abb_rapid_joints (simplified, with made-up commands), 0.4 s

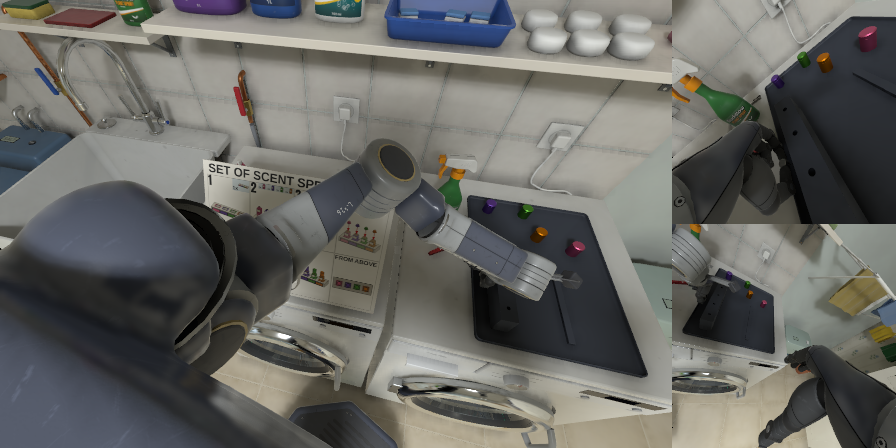R joints 96 49 -58 132 62 -101 11, 344 -343 254, 0 0 -100, 100 0 0, 96, tips 15 -12 123, 21 106 124, 4 106 125, -13 107 122, -28 104 102. L joints -6 76 -114 55 52 -70 109, 582 -11 31, 0 0 -100, -88 -48 0, 1, tips 18 -34 106, 19 -57 108, 7 -43 66, -9 -40 59, -21 -40 53. Torso joints 672. Base. Head 39 52. Camera 92 45 676, 48 39 -79, 63 -78 0
T_ROB_R: MoveAbsJ [95.6,49.1,-57.9,131.6,61.6,-101.2,10.5], v10, fine, tool0;
T_ROB_R: g_MoveTo 96.0;
T_ROB_R: Set_thumb [15.0,-12.1,123.1];
T_ROB_R: Set_index [21.1,105.7,124.2];
T_ROB_R: Set_middle [4.0,106.3,125.3];
T_ROB_R: Set_ring [-12.5,106.7,121.6];
T_ROB_R: Set_little [-28.1,104.4,102.2];
T_ROB_L: MoveAbsJ [-6.1,76.2,-114.2,55.4,51.9,-69.7,109.3], v10, fine, tool0;
T_ROB_L: g_MoveTo 1.0;
T_ROB_L: Set_thumb [17.6,-34.2,106.2];
T_ROB_L: Set_index [19.3,-57.0,108.1];
T_ROB_L: Set_middle [6.6,-43.5,66.5];
T_ROB_L: Set_ring [-9.4,-39.9,58.6];
T_ROB_L: Set_little [-21.1,-39.8,53.0];
Set_torso [671.7];
Set_base [0.0,0.0,0.0];
Set_head [39.0,51.9];

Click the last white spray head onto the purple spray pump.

T_ROB_R: MoveAbsJ [95.4,49.5,-57.5,131.5,61.9,-101.3,10.8], v10, fine, tool0;
T_ROB_R: Set_thumb [14.9,-12.0,123.1];
T_ROB_L: MoveAbsJ [3.0,84.7,-111.6,65.4,58.1,-81.1,114.7], v300, fine, tool0;
T_ROB_L: g_MoveTo 0.0;
T_ROB_L: Set_thumb [18.7,-42.9,102.5];
T_ROB_L: Set_index [20.5,-48.2,103.3];
T_ROB_L: Set_middle [6.6,-44.5,63.0];
T_ROB_L: Set_ring [-10.4,-41.6,56.9];
T_ROB_L: Set_little [-21.2,-40.9,51.3];
Set_torso [670.1];
Set_base [-0.1,0.1,0.0];
